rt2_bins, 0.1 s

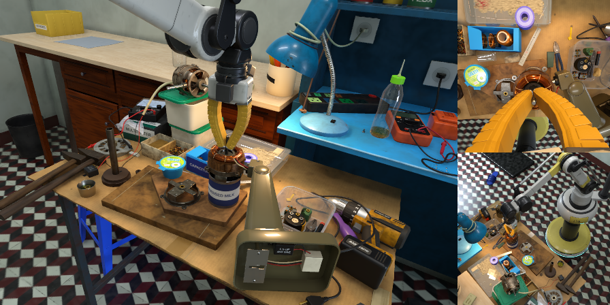R 407 -509 193, 0 -1 -100, -58 -82 1, 0. Camera -196 -328 533, 83 -26 -49, -26 -96 6

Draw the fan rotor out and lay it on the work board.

0 128 128 136 129 128 128 255
